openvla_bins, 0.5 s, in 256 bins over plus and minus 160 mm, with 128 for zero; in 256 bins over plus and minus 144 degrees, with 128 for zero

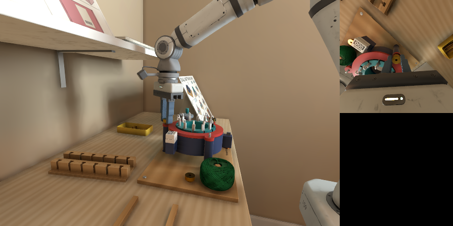R -11 19 607, -3 98 22, -54 -20 82, 23. Base. Camera 1060, 3 -98 -22

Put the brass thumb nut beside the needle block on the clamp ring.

128 128 129 127 158 134 88 128 128 128
